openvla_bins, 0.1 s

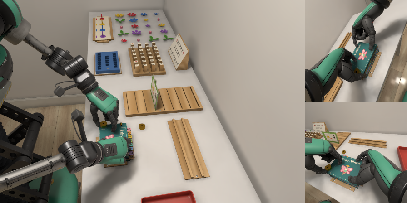R -122 138 883, -16 17 97, 98 -12 18, 39, tips 17 10 124, 16 84 125, 6 44 73, -10 40 65, -22 39 58. L -158 84 945, -1 80 60, -89 -28 36, 28, tips 15 -16 125, 15 -75 126, 6 -44 74, -10 -40 66, -22 -39 59. Base. Camera 719, 2 -78 -62

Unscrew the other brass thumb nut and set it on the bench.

128 128 128 128 128 128 102 128 128 128 128 128 128 128 128 128 128 128 128 128 128 128 134 129 126 128 128 128 40 128 127 128 128 128 128 128 128 128 128 128 128 128 128 128 128 128 128
